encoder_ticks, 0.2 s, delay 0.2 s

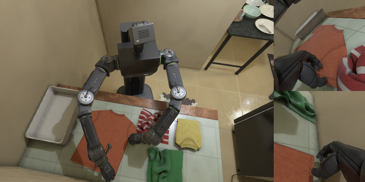R joints 101 33 -114 51 110 -43 -22, 725 -272 912, 11 -17 -98, 85 53 0, 28, tips 13 19 104, 18 59 105, 3 60 105, -10 60 102, -23 62 92. L joints 93 2 -100 50 132 -67 -67, 560 -93 892, -1 0 -100, 27 96 0, 29, tips 12 -18 104, 18 -60 105, 3 -61 105, -10 -61 102, -23 -63 91. Torso joints 622. Base. Camera 735 -135 1909, -45 9 -89, 15 99 2
3196,2420,751,2633,3299,1556,1803,28,13,19,104,18,59,105,3,60,105,-10,60,102,-23,62,92,3108,2071,913,2619,3554,1285,1289,29,12,-18,104,18,-60,105,3,-61,105,-10,-61,102,-23,-63,91,622,0,0,2048

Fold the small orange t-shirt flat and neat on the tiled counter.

3196,2420,751,2633,3299,1556,1803,27,12,19,104,18,59,105,3,59,105,-10,60,102,-23,62,92,3094,2073,913,2619,3547,1293,1282,30,12,-18,104,18,-61,105,3,-61,106,-10,-62,102,-23,-63,91,622,0,0,2048
